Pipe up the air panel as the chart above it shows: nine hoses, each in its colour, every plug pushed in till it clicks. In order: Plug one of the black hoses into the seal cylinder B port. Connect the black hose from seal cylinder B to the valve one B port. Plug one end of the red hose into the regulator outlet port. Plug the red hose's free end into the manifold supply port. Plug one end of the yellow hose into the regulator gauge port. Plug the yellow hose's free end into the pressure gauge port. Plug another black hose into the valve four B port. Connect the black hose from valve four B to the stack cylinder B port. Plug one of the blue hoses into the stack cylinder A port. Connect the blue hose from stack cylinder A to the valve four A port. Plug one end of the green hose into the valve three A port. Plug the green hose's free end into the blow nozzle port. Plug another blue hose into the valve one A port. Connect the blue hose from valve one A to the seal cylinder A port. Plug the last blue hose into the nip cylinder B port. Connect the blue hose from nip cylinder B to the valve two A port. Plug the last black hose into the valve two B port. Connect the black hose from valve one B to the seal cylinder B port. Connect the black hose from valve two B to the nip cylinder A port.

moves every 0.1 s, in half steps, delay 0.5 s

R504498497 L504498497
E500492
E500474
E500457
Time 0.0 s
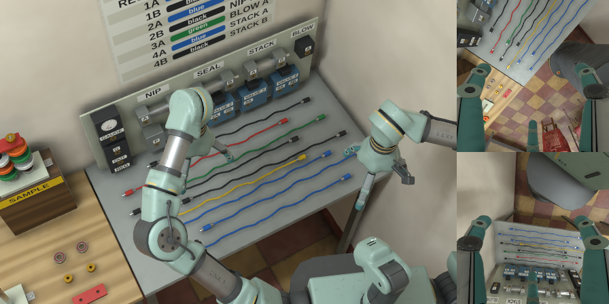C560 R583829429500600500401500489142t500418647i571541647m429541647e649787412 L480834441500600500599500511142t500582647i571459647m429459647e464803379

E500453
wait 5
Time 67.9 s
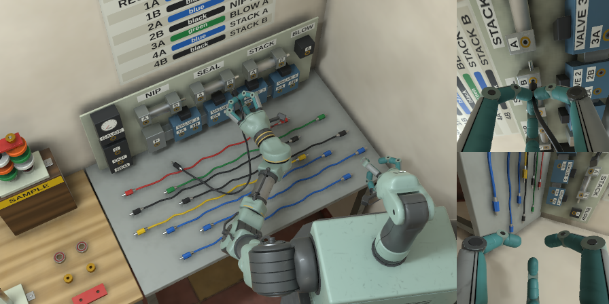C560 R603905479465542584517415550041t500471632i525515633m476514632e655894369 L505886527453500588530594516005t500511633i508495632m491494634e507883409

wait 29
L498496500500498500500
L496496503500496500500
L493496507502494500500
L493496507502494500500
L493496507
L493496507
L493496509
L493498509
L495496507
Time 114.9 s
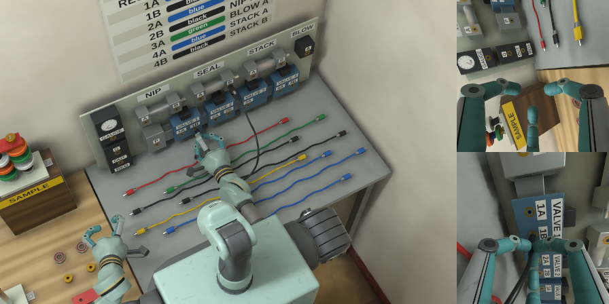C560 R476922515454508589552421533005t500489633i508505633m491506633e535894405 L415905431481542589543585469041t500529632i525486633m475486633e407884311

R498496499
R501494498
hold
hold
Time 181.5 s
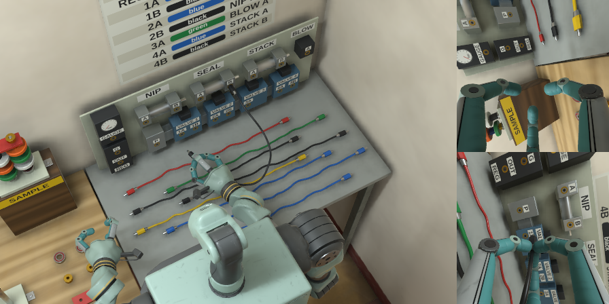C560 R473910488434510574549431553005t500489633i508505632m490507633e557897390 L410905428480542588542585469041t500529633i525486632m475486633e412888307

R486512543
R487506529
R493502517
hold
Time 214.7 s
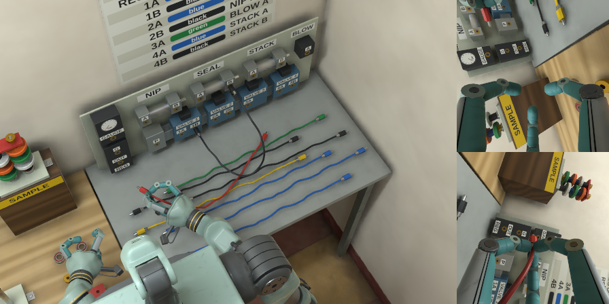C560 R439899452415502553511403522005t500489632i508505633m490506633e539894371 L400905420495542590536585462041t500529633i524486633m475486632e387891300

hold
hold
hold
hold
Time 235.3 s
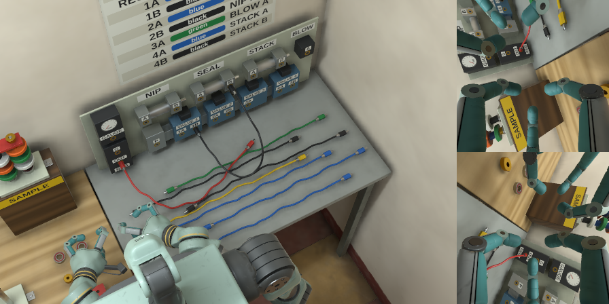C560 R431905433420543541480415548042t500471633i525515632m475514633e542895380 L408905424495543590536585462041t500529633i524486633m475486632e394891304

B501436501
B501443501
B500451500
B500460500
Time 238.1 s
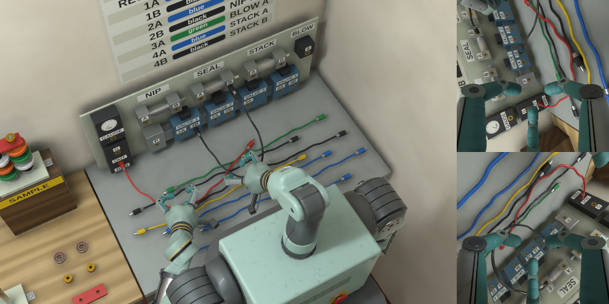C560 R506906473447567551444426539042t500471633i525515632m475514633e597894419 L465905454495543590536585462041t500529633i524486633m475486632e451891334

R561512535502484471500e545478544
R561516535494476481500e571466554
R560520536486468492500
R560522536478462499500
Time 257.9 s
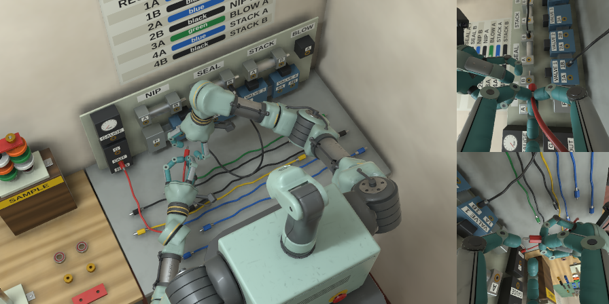C560 R471886484476597496458486410042t500471632i525514632m475514632e552850474 L468894479511491599544590503006t500511632i510494632m491494633e457894350

Le477492508
hold
Le470490509
Le465488511
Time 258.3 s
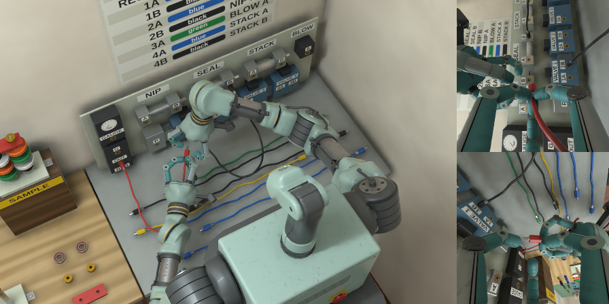C560 R471886484476597496458486410042t500471632i525514632m475514632e552850474 L468894479511491599544590503006t500511632i510494632m491494633e456894350

L503496499e454482514
R507488499498506504500 L503500499501498498500e455482517
R518472500496512507500 L503502499502498492500e467484519
R529468502492522514500 L504508502504494484500
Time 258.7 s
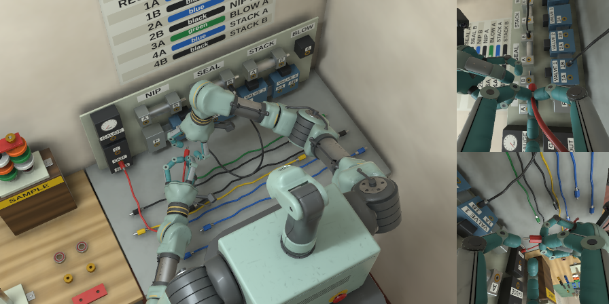C560 R471886484476597496458486410042t500471632i525514632m475514632e552849474 L468894479511491599544590503006t500511632i510494632m491494633e454893351

R538474502491530518500 L507512504509490475500
R540488501488536523500 L510518507511488467500
R542496502485540524500 L510524507514484460500
R540502501484542526500e570550483 L509524509516484457500
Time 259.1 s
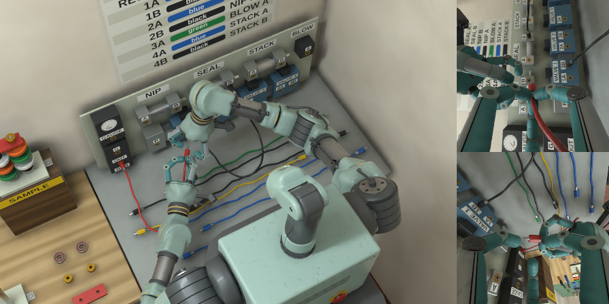C560 R471886483475597496457485411042t500471632i525514632m475514632e552850474 L468894479510491599545589504006t500511632i509494632m491494633e448891352

R539504503484544526500e569552476 L509528509515482454500
R538504500486544526500e568554470 L509526509515482454500
R538502500486544526500e567552468 L509526509515482454500
R538502500486542526500 L506524506513480459500
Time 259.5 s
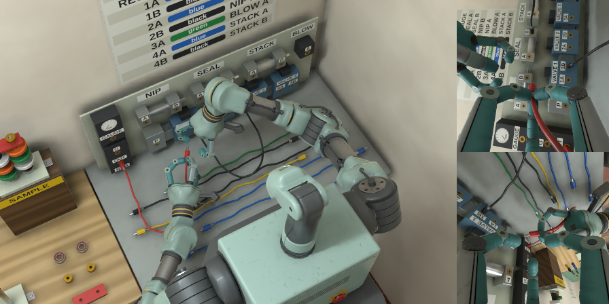C560 R476882484465594496445476420042t500471632i525514632m475514632e560851476 L468896480503486599556582510006t500511632i510494632m491494633e447890355

R538504500484542526500 L503520504507478465500
R538504500484542526500 L494514494497474476500e555512507
R539504498484544526500 L486508488487470486500e548512494
R538504497486544526500 L479504480477466497500e540510485
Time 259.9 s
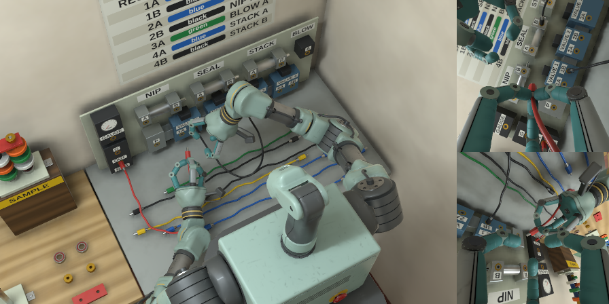C560 R482883485451587498432461438042t500471632i525514632m475514632e572859473 L469901482489478597573564523006t500511632i510494632m491494633e454892360

R538504497486544526500 L475500478470464502500e546512481
R537504499486542526500 L475498475465464506500
R537504499486542526500 L472498476464464508500
R537504499487542525500 L471502482466468509500t500487491i483510485m517510485
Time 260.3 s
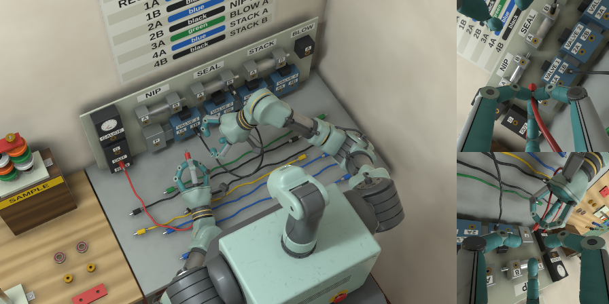C560 R488884485439579504427446458042t500471632i525514632m475514632e583867467 L469904482473478594580549534006t500511632i510494632m491494633e463894364

R535504498487544525500 L468512492470476509500t500488491i484509486m516510486
R535504498485544524500e524546425 L464528513478488507500t500488492i485509487m515509487
R533504497484544526500 L460548533487502502500
R533502497486544526500 L455558555496512500500
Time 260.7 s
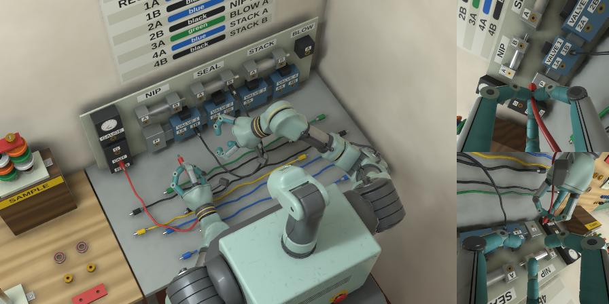C560 R494884486431571514428433481042t500471632i525514632m475514632e592874458 L464905479455493589573555541006t500511632i510494632m491494633e470896360

R535504498486544526500 L453562568501518498500
R535504498486544526500 L454550570503516499500
R535504498486544526500 L458538566503512499500
R535502498486544526500 L467522553501506498500
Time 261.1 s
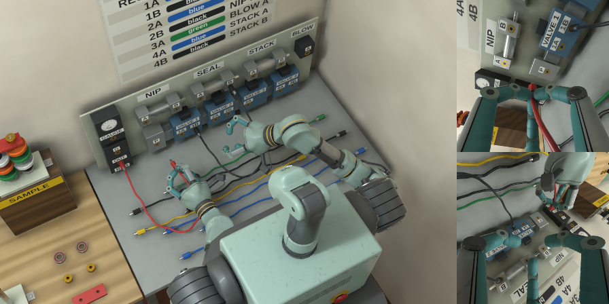C560 R500885486426562526436423504042t500471632i525514632m475514632e599881447 L459908479445504583565565540006t500510632i509494632m491494633e479897360

R535502498487544525500 L477512540
R535502498487544525500e471532405 L487504525
R535504498487542525500e462528405
R533504497487542525500e458524408
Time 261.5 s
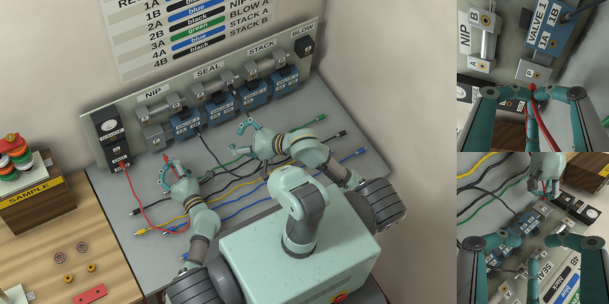C560 R505886487425554539452416524042t500471632i525514632m475514632e601888434 L452918489452504587568565535006t500510632i509494632m491494633e470894370

R530504498487540525500e456518416
R526502498488534518500e460514431
R519500499492526516500
R513498498495516509500
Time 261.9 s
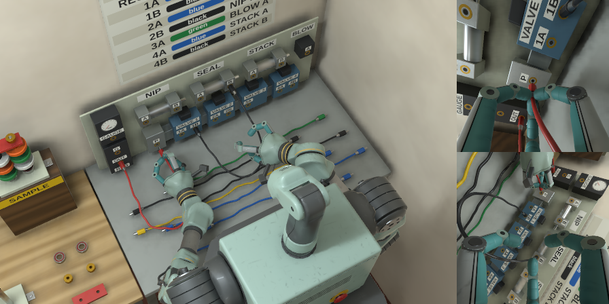C560 R511886487429547553472413540042t500471632i525514632m475514632e599893419 L448920496453504588569564534006t500510632i509494632m491494633e467891379

hold
R503498499499504502500
hold
R501498498
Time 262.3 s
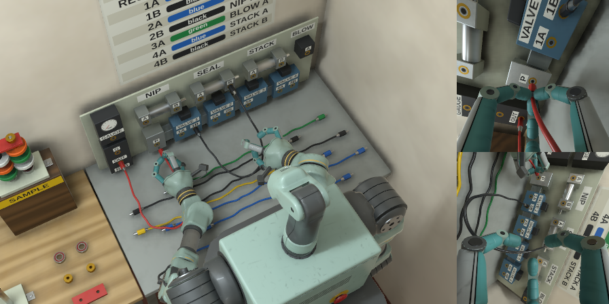C560 R516887488436543564493414551042t500471632i525514632m475514632e593897405 L448921496453504588569564533006t500510632i509494632m491494633e467890380

hold
hold
hold
R497498496 L497498496
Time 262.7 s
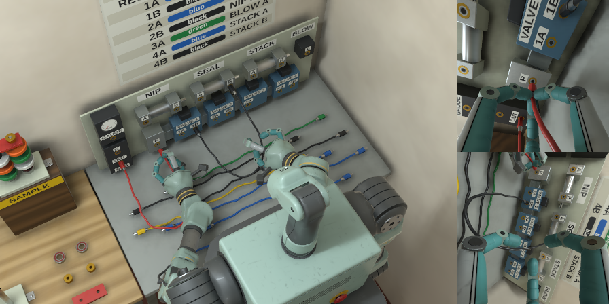C560 R517887488438542566498415552042t500471632i525514632m475514632e590897400 L448921497453504588569564533006t500510632i509494632m491494633e467890380

hold
hold
hold
R499496497
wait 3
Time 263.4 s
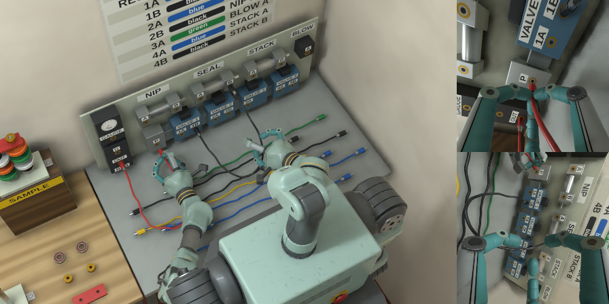C560 R517887488438542566498415552042t500471632i525514632m475514632e590897400 L448921496453504588569564533006t500510632i509494632m491494633e467890380

L500496500500502500500
L498496504
L495496509498504499500
L494496511498504499500
L493496512
L494496511
L495496509
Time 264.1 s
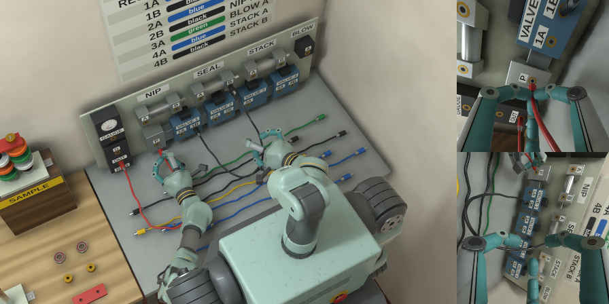C560 R517887488438542566498415552042t500471632i525514632m475514632e590897400 L448921496454504588569564533006t500510632i509494632m491494633e467890380

L496496507
hold
hold
L499496502t500487491i483510485m517510485
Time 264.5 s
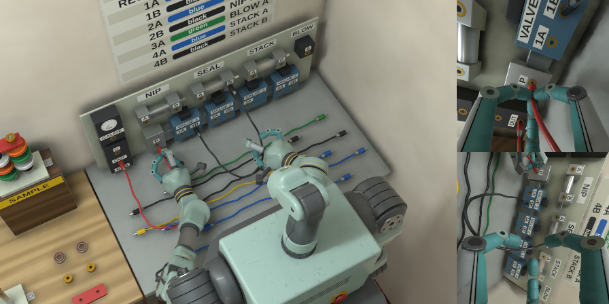C560 R517887488438542566498415552042t500471632i525514632m475514632e590897400 L447921498455505589570564531006t500510632i509494632m491494633e466889381

Lt500485489i481511483m519511483
Lt500484487i479512480m521512480
hold
hold
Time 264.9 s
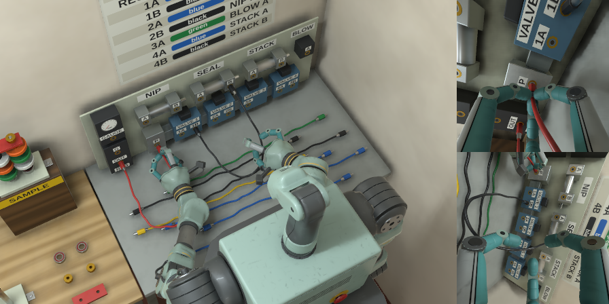C560 R517887488438542566498415552042t500471632i525514632m475514632e590897400 L446921499455505589570564531006t500510632i509494632m490494633e465889383

L497494505
L494494508
L490492515
L488490518
L485488524
L484488526
L481488528
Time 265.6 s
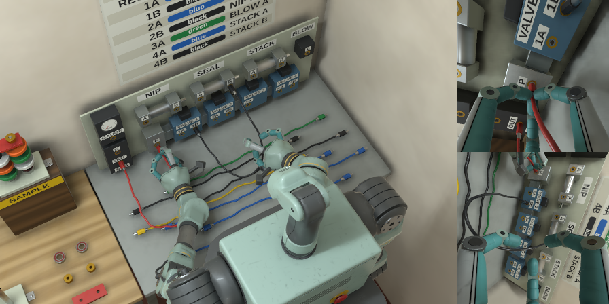C560 R517887488438542566498415552042t500471632i525514632m475514632e590897400 L446921500455505589570564531006t500510632i510494632m490494633e465889383

L481488528
L481488528
L486486522
hold
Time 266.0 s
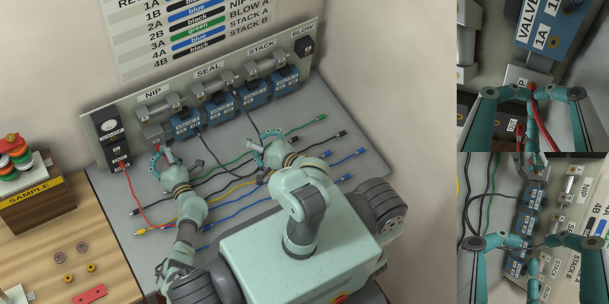C560 R517887488438542566498415552042t500471632i525514632m475514632e590897400 L446921501455506589570564531006t500510632i510494632m490494632e465888385

hold
L494490508
L502494496
L503496495
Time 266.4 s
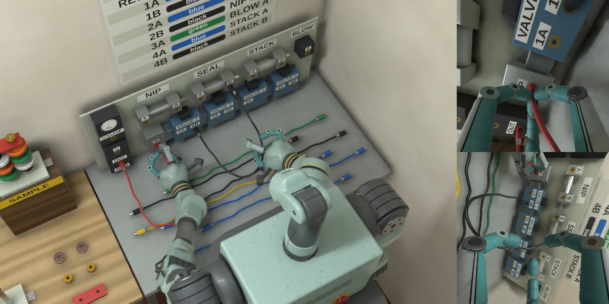C560 R517887487438542566498415552042t500471632i525514632m475514632e590897400 L445921502456506589570564531006t500511632i510494631m490494632e465887387

L503496495t500484488i480512482m521512481
L503496495t500492493i487508489m513508488
Lt500506499i503499497m498499497
Lt500516501i514492500m486492500
Lt500519502i517490501m484490501
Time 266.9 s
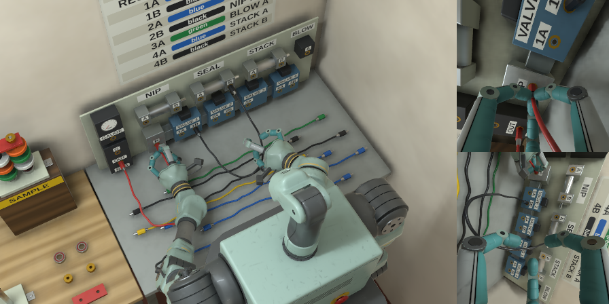C560 R517887488438542566498415552042t500471632i525514632m475514632e589897400 L445921502455506589570564531006t500511632i509495632m490494632e465887387

Lm485491502
Lt500506500i507496501m493496501
Lt500501499i502499500m498499500
Lt500499499
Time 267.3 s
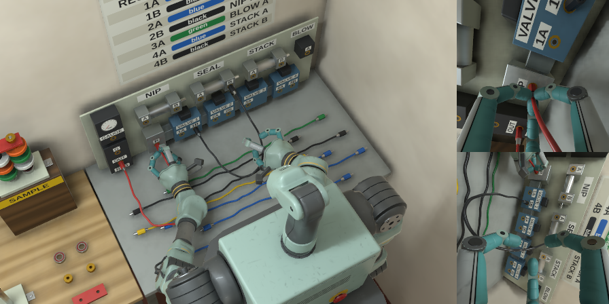C560 R517887488438542566498415552042t500471632i525514632m475514632e590897400 L445921502455505589570564531006t500511632i509495632m490495632e465888386

hold
hold
hold
hold
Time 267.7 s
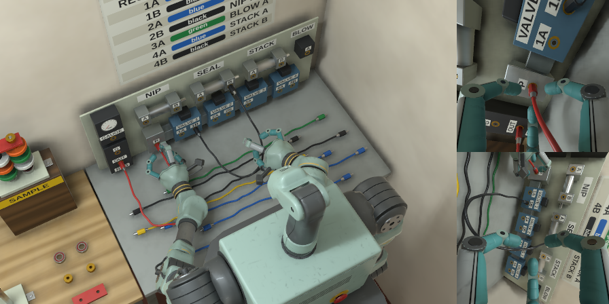C560 R517887488438542566498415552042t500471632i525514632m475514632e590897400 L445921502455505589570564531042t500530633i525486632m475485632e465888385

hold
L502496496
L504496493
L507496488
L510496476
L516494466e495514463
L523488449498502499500e495522441
L530480435498506499500
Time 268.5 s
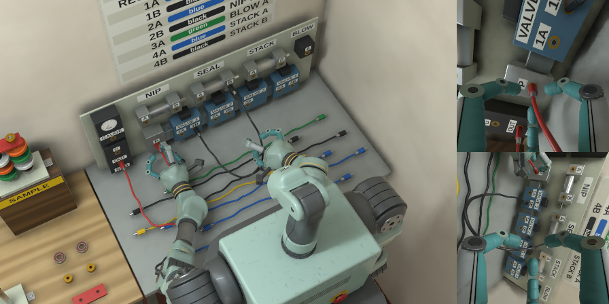C560 R517887488438542566498415552042t500471632i525514632m475514632e590897400 L445921502455505589570564531042t500529632i525486632m475485632e465888385

L532470419495512497500
L530458409492518498500
L523446406487526495500e441508380
L518436407485534494500
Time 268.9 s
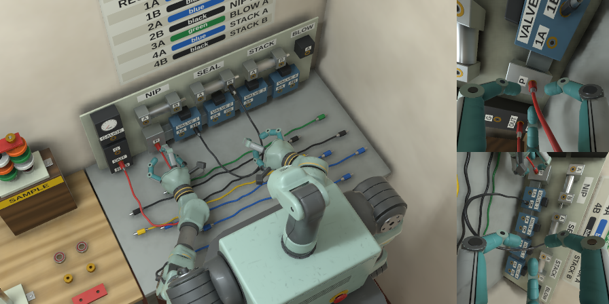C560 R517887488438542566498415552042t500471632i525514632m475514632e590897400 L447921498455506589570564531042t500529632i525486632m475485632e466889382

L513436416483536493500
L513442425485534494500
L510456442487526495500
L508468459490520497500
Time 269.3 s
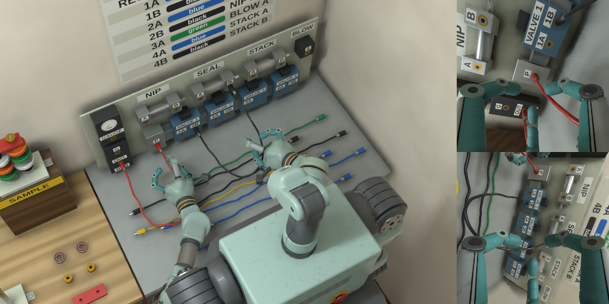C560 R517887488438542566498415552042t500471632i525514632m475514632e590897400 L451917488460509591572564526042t500529632i525486632m475485632e464894367

L506482476
hold
hold
hold
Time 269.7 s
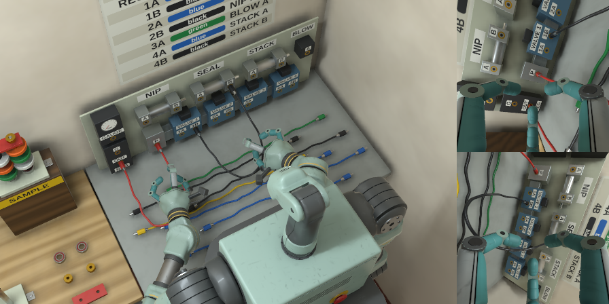C560 R517887488438542566498415552042t500471632i525514632m475514632e590897400 L454907473479519596578563504042t500529632i525486632m475485632e447890351

hold
B500503500
B500511500
B500523500
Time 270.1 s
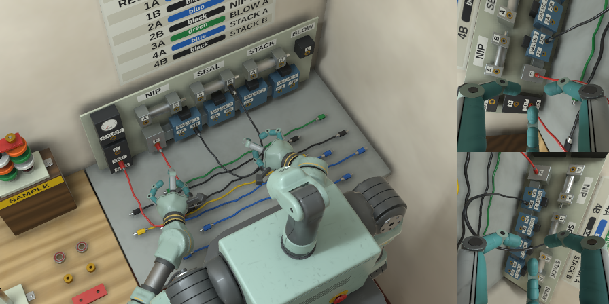C560 R516887488438542566498415552042t500471632i525514632m475514632e590897400 L455905469486523596578562497042t500529632i525486632m475485632e438886347

B500536499
B500547499
B500556499
B500562499
B500566499
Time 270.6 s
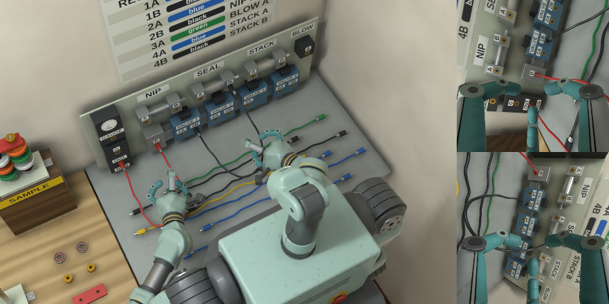C560 R516887487438542566498415553042t500471632i525514632m475514632e588897399 L454905468486523596578562497042t500529632i525486632m475485632e436885346

B500566499
B500564499
L503496499 B500560499
B500553499
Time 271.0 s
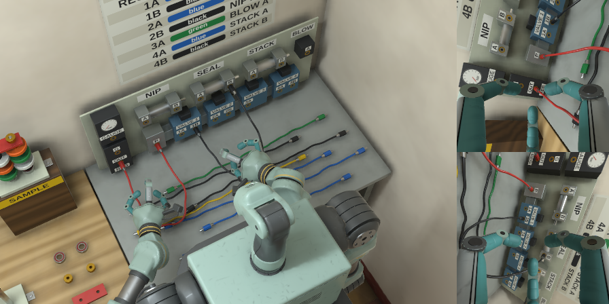C560 R498887478438542566498415552042t500471632i525514632m475514632e573897391 L436905459486523596578562497042t500529632i525486632m475485632e421885338

B500544499
B500532500
B500520500
hold
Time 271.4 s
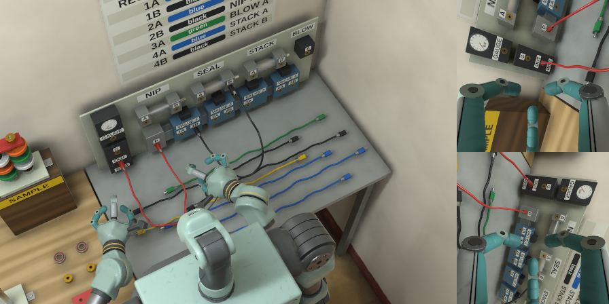C560 R475887465439542567498415552042t500471632i525514632m475514632e551897379 L414905447486523596578562497042t500529632i525486632m475485632e398885327

hold
hold
hold
hold
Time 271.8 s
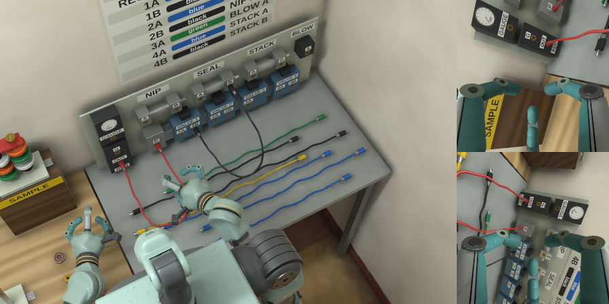C560 R460887458439542567498415552042t500471632i525514632m475514632e535897370 L399905439487522597579562496042t500529632i525486632m475485632e382885319

hold
hold
hold
hold
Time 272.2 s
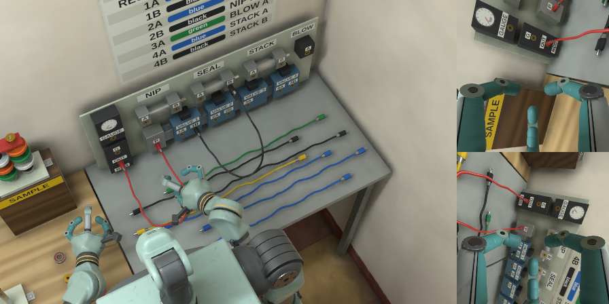C560 R461887458439542567499415553042t500471632i525514632m475514632e533897370 L400905440487523596578562496042t500529632i525486632m475485632e380886318

L509498500502504501500
L512498499504508500500
L518498500509516500500
L526500502513524498500
